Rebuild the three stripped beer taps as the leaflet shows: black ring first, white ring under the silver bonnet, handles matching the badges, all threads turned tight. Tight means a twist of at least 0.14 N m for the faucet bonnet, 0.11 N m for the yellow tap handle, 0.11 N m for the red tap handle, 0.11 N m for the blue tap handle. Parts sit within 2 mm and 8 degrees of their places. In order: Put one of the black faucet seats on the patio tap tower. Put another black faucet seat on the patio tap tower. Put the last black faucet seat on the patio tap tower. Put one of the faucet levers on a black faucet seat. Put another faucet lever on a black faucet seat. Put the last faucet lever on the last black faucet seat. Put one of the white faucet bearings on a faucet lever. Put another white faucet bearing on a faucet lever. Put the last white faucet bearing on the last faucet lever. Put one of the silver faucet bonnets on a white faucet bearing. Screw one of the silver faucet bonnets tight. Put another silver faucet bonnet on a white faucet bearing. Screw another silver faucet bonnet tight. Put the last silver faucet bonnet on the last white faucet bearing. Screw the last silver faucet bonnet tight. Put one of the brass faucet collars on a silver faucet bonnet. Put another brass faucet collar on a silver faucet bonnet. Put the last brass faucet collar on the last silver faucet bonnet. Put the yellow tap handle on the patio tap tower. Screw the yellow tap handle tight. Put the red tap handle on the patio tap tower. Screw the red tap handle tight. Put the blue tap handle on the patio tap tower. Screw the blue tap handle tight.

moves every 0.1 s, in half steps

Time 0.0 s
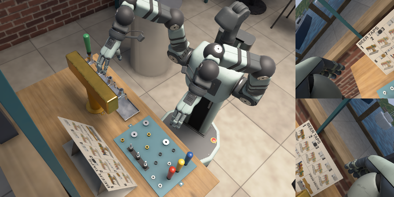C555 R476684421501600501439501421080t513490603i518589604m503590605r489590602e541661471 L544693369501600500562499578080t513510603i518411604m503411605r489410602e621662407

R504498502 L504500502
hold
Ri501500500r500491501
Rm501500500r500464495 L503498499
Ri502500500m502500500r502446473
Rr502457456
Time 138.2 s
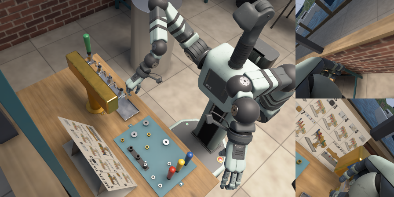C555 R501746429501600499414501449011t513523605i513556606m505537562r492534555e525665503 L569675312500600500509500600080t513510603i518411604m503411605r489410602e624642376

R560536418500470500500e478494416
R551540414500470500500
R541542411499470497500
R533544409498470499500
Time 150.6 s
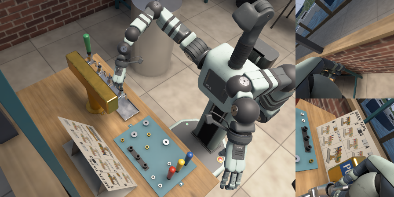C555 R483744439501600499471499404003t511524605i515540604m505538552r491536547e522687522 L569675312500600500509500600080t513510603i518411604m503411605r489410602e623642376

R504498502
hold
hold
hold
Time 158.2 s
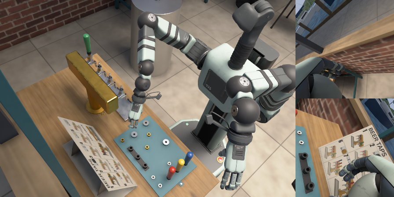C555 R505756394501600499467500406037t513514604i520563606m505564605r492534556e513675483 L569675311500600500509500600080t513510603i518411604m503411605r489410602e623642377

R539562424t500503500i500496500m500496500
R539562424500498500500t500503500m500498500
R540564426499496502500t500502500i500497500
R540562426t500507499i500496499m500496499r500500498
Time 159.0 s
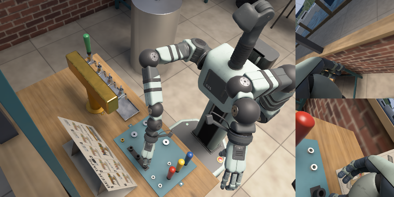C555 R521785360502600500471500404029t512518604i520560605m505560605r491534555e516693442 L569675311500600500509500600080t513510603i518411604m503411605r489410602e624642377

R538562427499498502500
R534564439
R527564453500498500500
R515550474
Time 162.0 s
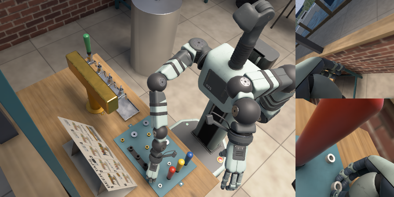C555 R527807348501600500472500404012t513525604i520550606m505549605r492534555e527714425 L569676311500600500509500600080t513510603i518411604m503411605r489410602e624642377

Rt500506499r500500497
Rt500505499
Rr500500498
Ri500497499
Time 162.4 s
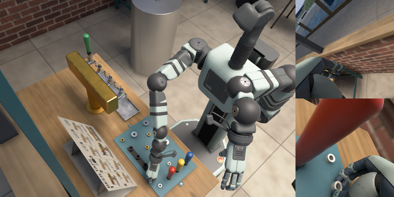C555 R527807348501600500472500404011t512526604i520550606m505549605r492534552e527714425 L569676311500600500509500600080t513510603i518411604m503411605r489410602e624642377

hold
R501486503
R498470508r500501499
R490450524500504500500m500498499
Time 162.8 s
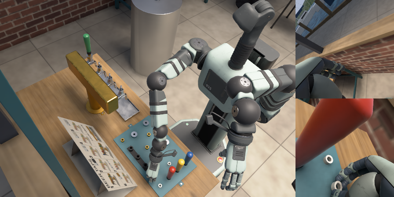C555 R527804348501600500472500404011t512526604i520550605m505549605r492534551e526711426 L569676311500600500509500600080t513510603i518411604m503411605r489410602e624642377

R483436545500510500500e467446540
R476430564500514500500t501506499e460440554
R472430575500516500500e460440563
R470432581500518500500r500500499
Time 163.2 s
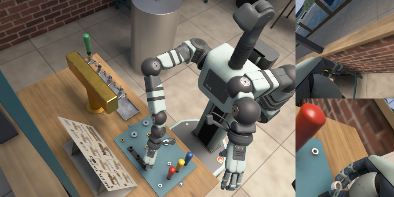C555 R523790360501600499463500407011t512526605i520550606m505549605r492535551e518698437 L569675311500600500509500600080t513510603i518411604m503411605r489410602e624641377

R471434582500518500500i499496499
R472432580500518500500
R470432581501518498500
R470434581503518499500
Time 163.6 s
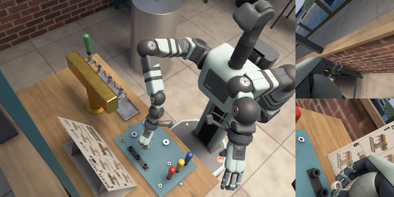C555 R516775378501600499450500413011t512526605i520550606m505549605r492535550e513685454 L569676311500600500509500600080t513510603i518411604m503411605r489410602e624642376

R470434581502518501500
R470434581500518500500e499460584
R470434581500518500500e502468588
R470434581502518501500e508470588
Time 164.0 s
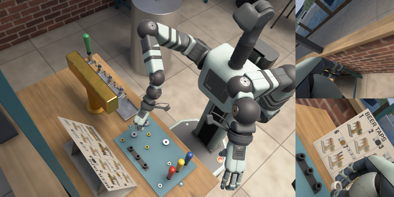C555 R510761396501600499439500421011t512526605i520550606m505549605r492535550e513675473 L569675311500600500509500600080t513510603i518411604m503411605r489410602e624642377

R469436578502518501500
R466438579500520500500
R461440581500522500500
R458444582503522499500
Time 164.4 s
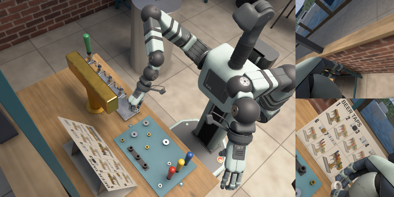C555 R502747413501600498428500431011t512526605i520550606m505549605r492535550e517671493 L569675312500600500509500600080t513510603i518411604m503411605r489410602e623642377

R454448582503522499500
R450450580500524500500e517514570
R447456581502526501500e514518562
R445462582502528501500
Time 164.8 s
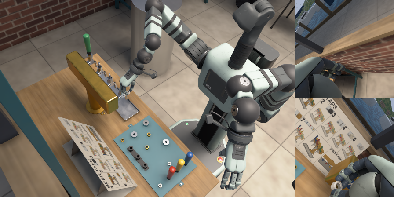C555 R493738429502600498418501443011t512526605i520550606m505549605r492535550e522673509 L569675312500600500509500600080t513510603i518411604m503411605r489410602e623642376

R440468582502528501500
R437474580502528501500
R434482581501528503500
R434492581501528503500
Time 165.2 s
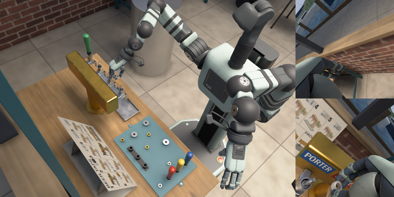C555 R477732449502600499407501463011t512526605i520550606m505549605r492535550e525678519 L569675312500600500509500600080t513510603i518411604m503411605r489410602e623642376

R432498580500528500500
R430500580500530500500
R431504578502530501500e495520506
R435504571502526501500
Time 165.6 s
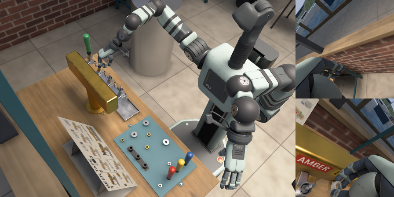C555 R462733467502600498401502485011t512526605i520550606m505549605r492535550e525683523 L569675312500600500509500600080t513510603i518411604m503411605r489410602e623642376

R443504563501524503500
R459500547501518503500
R477500529502510501500
R491498514
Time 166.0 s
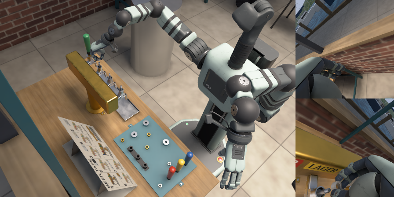C555 R452734478501600499400501498011t512526605i520550606m505549605r492535550e524684522 L569675312500600500509500600080t513510603i518411604m503411605r489410602e623642376

R501496503499502502500
R503496499
hold
R503500499
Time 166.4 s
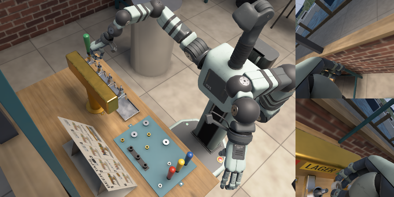C555 R451734479501600498400501499011t512526605i520550606m505549605r492535550e524685523 L569675312500600500509500600080t513510603i518411604m503411605r489410602e623642376

R505510498
R505522498
R505528498
R504530500
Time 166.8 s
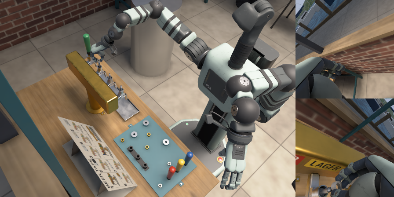C555 R451739478501600499400501499011t512526605i520550606m505549605r492535550e524687523 L569675312500600500509500600080t513510603i518411604m503411605r489410602e623642376

R504538500
R503544499
R503536499
R504522500
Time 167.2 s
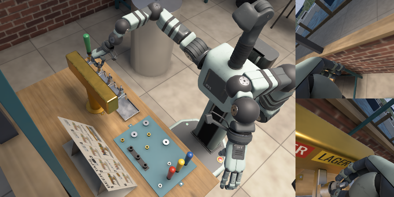C555 R451747478501600499400501499011t512526605i520550606m505549605r492535550e523691525 L569675312500600500509500600080t513510603i518411604m503411605r489410602e623642376

R504510500
hold
hold
hold
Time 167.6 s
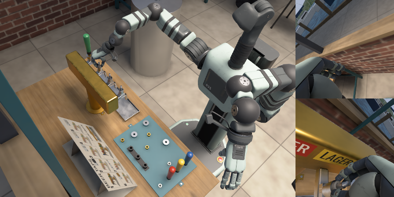C555 R452748478501600499400501499011t512526605i520550606m505549605r492535550e523691525 L569675312500600500509500600080t513510603i518411604m503411605r489410602e623642376

Rt501505499i500498500m500499500
R502498501500498500500t500502500i500499500
Rt500499500i500500499m500501500
R503498499500502500500i500501500
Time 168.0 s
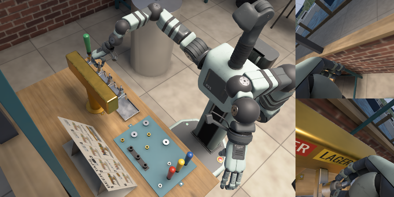C555 R451748479501600499400501499013t512524605i520551606m505549605r492535550e523691525 L569675312500600500509500600080t513510603i518411604m503411605r489410602e623642376

R505496498t500499500m500502500
R505492498i500502500m500502500
R504486500t500497500i500503500m500504500
R503484499t500504499i499496499m500499500r500499506
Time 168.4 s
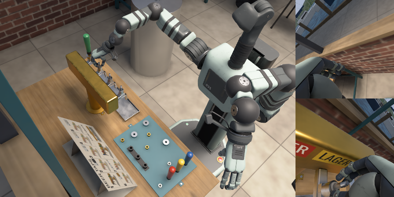C555 R452746478501600499400501499017t512523605i520553606m505552605r492535550e523691525 L569675312500600500509500600080t513510603i518411604m503411605r489410602e623642376

R503488499i499498499m501500500
R503492499t501511498i499495499m500496499r500499504
R503494499500498500500t500501500i500499500m500499500r500500501
Rt500502500i500499500m500498500
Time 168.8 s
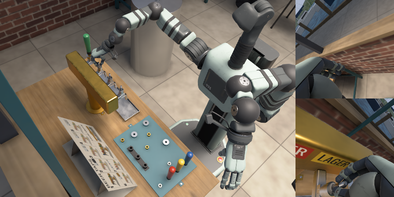C555 R452745478501600499400501499007t513530604i520549605m505549605r492534555e523690524 L569675312500600500509500600080t513510603i518411604m503411605r489410602e623642376

Rt500503499i500498500m500498500
Rt501511496i499495498m500495498r500500498
R504502500t500499500i501500500m500500501r500500501
R504506500t500500501i500499500m500499500r500500501
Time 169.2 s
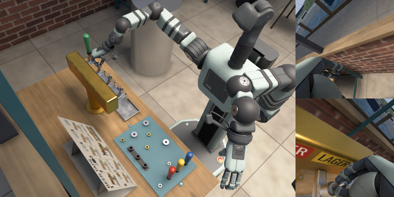C555 R452746478501600499400501499004t513531603i520548605m505548605r492534555e523690525 L569675312500600500509500600080t513510603i518411604m503411605r489410602e623642376

R504510500t500506498i499497499m499496498r500500499
R502514501t501514495i499493498m499493497
R502516501t502514494r500500497
R502518501i499494498
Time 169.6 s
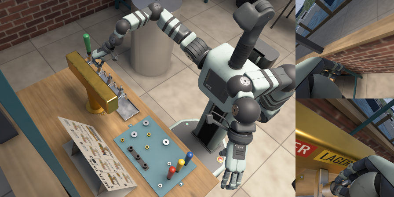C555 R452747478500600498400500499000t513533603i520545604m504545604r492534553e523691525 L569675312500600500509500600080t513510603i518411604m503411605r489410602e623642376

R502522501m500495498r500500498
R501526503r500500498
R501528503r500500498
hold
Rr500500498
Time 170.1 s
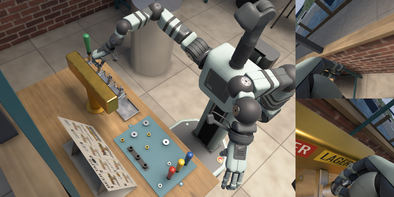C555 R452747478499600498400499499000t513532603i519545604m504544603r492534549e523691525 L570675312500600500509500600080t513510603i518411604m503411605r489410602e623642376

hold
R503526504r500500498
R503518504t501507498i499500500m500501500r500500501
R503510504t500497500i500507501m501508501r500500504
R501502503t500489502i501512502m501512502r500499505
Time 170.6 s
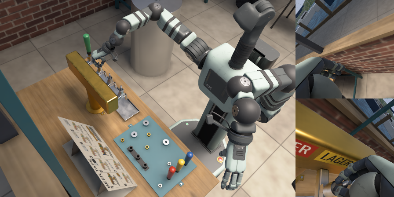C555 R452748478500600498400500498003t513531603i519546604m505548603r492534551e523691525 L569676311500600500509500600080t513510603i518411604m503411605r489410602e623642376

R501494503t500488502i501513502m501512502r500500505
R504486502t500489501i501510501m501510502
R506472501i500503500m500503500
R506454501t500499500
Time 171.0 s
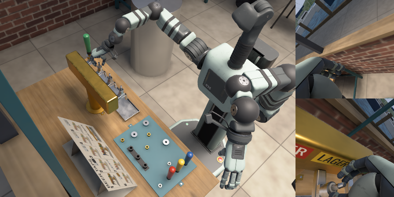C555 R452744478501600498400501499026t513519604i520558605m505559605r492534555e523690525 L569675312500600500509500600080t513510603i518411604m503411605r489410602e623642377

R507442495i499500500
R528452469500488500500t500499500i500503500m500502500
R552466443500476500500
R568480429500470500500i500502500e502490496
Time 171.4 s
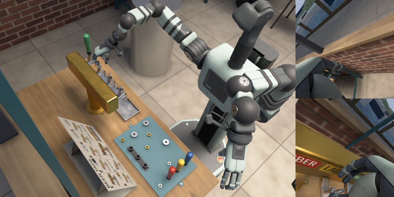C555 R459735470501600498401501487029t513519604i520561605m505560605r492534555e525685524 L569675312500600500509500600080t513510603i518411604m503411605r489410602e623642376

R575490423500468500500e498494495
R576496421500466500500
R574498420500466500500
R572500420501466498500
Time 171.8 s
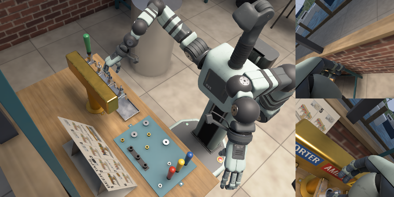C555 R475734452501600499407500462029t513518604i520561605m505560605r492534555e524682522 L569675312500600500509500600080t513510603i518411604m503411605r489410602e623642376

R573504418499466497500
R572510420498468499500
R570514420498470499500
R566520419500470500500
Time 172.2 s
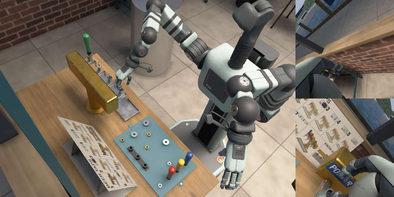C555 R490736434502600499419501441029t513518604i520561605m505560605r492534555e523676515 L569675312500600500509500600080t513510603i518411604m503411605r489410602e623642376

R564526418500470500500
R559534415498470499500e477488438
R554540417498470499500e473496431
R546546418500470500500e474500425
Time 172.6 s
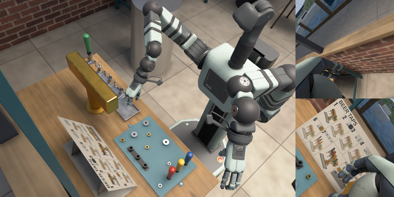C555 R501744416502600500435501424029t513518604i520561605m505560605r492534555e519672501 L569675312500600500509500600080t513510603i518411604m503411605r489410602e623642376

R542550418500470500500
R540552417498472499500
R540554417498472499500
R540554417497472501500
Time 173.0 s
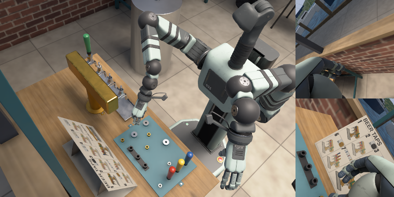C555 R510756397502600500452501412029t513518604i520561605m505560605r492534555e514674482 L569675311500600500509500600080t513510603i518411604m503411605r489410602e623642377

R539552419497472501500
R539552419500470500500
R541554420500470500500e494544417
R539554419498472499500
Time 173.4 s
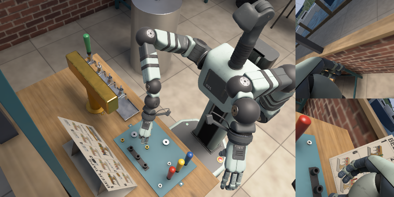C555 R518768379502600500473501404029t513518604i520561605m505560605r492534555e512681463 L569675311500600500509500600080t513510603i518411604m503411605r489410602e624642377

R539554419498472499500
R539554419499472502500
R539552419499472502500
R539552419498472499500
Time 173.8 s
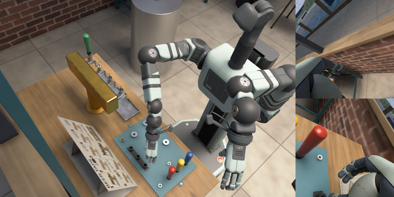C555 R525780361501600500494500400029t513518604i520561605m505560605r492534555e515691445 L569675311500600500509500600080t513510603i518411604m503411605r489410602e624642377

R539554419498470499500
R539554419499470502500
R538552421499472502500
R533556432498476499500
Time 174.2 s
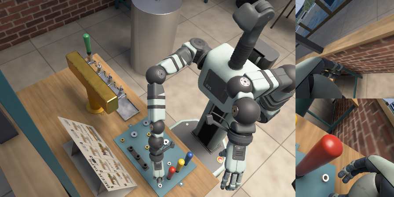C555 R533793343501600500517500401029t513518604i520561605m505560605r492534555e525704428 L569676311500600500509500600080t513510603i518411604m503411605r489410602e624642377

R525556448498482499500
R514546471497490501500
R504532491
R500516500
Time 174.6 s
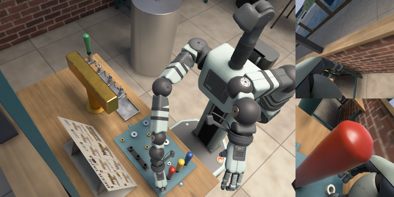C555 R536802337501600500523499403029t513518604i520561605m505560605r492534555e532716421 L569676311500600500509500600080t513510603i518411604m503411605r489410602e624642377

R498502504500500500500
R498498504
hold
R501500503
R500508504
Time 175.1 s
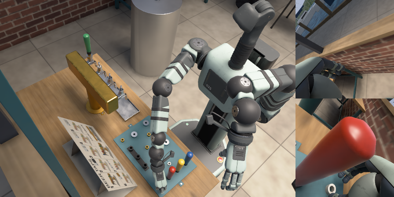C555 R536803337501600500524500403029t513518604i520561605m505560605r492534555e533717420 L569676311500600500509500600080t513510603i518411604m503411605r489410602e624642377

R499516506
R499520506
R501518503t500502500i500498500m500498500
R501510503t500505500i500495500m500495500
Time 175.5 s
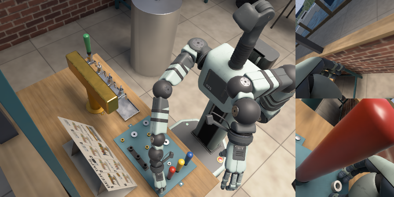C555 R536807337501600500524500403029t513519604i520560605m505560605r492534555e534720420 L569676311500600500509500600080t513510603i518411604m503411605r489410602e624642377

Ri500495500
Rt500504500i500495500m500495500
R501498503t500504500i500494500m500495500
Ri500494500m500495500
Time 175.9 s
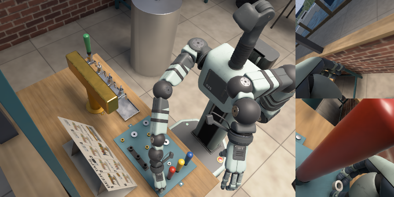C555 R536807337501600500524500403017t513524604i520554606m505554605r492534555e534720420 L569676311500600500509500600080t513510603i518411604m503411605r489410602e624642377

Rt500504500i500494500m500495500
Rt500504500i500494500m500495500
Rt500499500i500499500m500495500
Rt500503499i500497499m500499499
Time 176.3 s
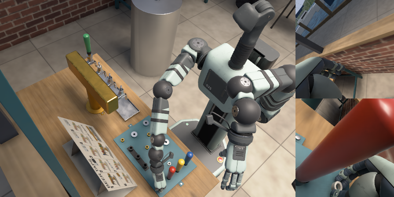C555 R536807337501600500523500403012t513525605i520550606m505549606r492534555e534720420 L569676311500600500509500600080t513510603i518411604m503411605r489410602e624642377

Rt500508498i499496498m500498498r500500499
Rt500508498m500500499r500500497
Rm500498499
hold
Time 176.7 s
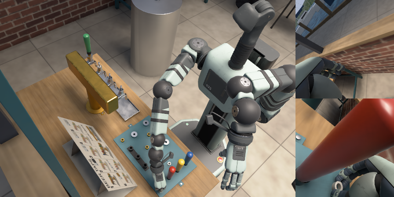C555 R536807337501600500523500403011t512526605i520549605m505549605r492534553e534720420 L569676311500600500509500600080t513510603i518411604m503411605r489410602e624642377

Rt501506499r500501498
hold
R501496503r500501498
R501486503
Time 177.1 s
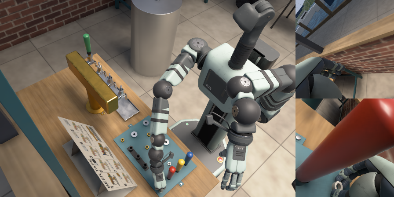C555 R536807337501600500524500403011t512526605i520549605m505549605r492535550e534720420 L569676311500600500509500600080t513510603i518411604m503411605r489410602e624642377

R499470506t501507498
R492446521500502500500e467460522
R481430540500504500500e450440538
R469430563500506500500
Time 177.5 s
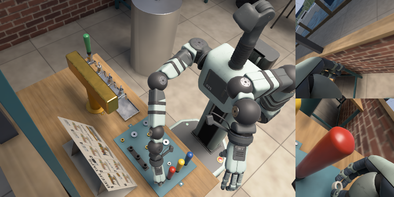C555 R533795343501600500521500402011t513526605i520550606m505549605r492535550e527711425 L569675311500600500509500600080t513510603i518411604m503411605r489410602e624641377

R463438580500510500500
R463444586500510500500
R462444588501508498500
R462446588501508498500
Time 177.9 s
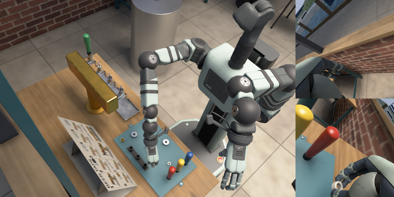C555 R525782361501600499514499401011t513526605i520550606m505549605r492535550e516696441 L569675311500600500509500600080t513510603i518411604m503411605r489410602e624641376

R462446588500510500500e469456587
R462446588502510501500e476458591
R461444585500510500500e483462590
R461444585501510498500e490462593
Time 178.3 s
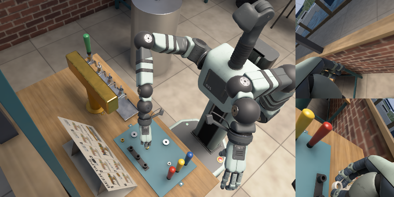C555 R516770380501600499506499400011t513526605i520550606m505549605r492535550e510686462 L569675311500600500509500600080t513510603i518411604m503411605r489410602e624642377

R461444585501508498500e497468594
R461446585502508501500e503472595
R462444584502510501500e509478596
R463444586502510501500
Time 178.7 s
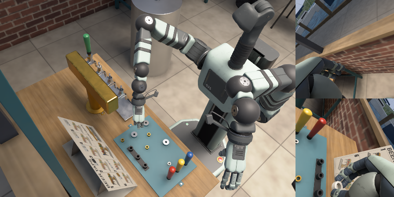C555 R508758399501600499499499400011t513526605i520550606m505549605r492535550e511680484 L569675312500600500509500600080t513510603i518411604m503411605r489410602e624642377

R463446586500510500500
R462446584500510500500
R462444584502508501500
R462444584503508499500
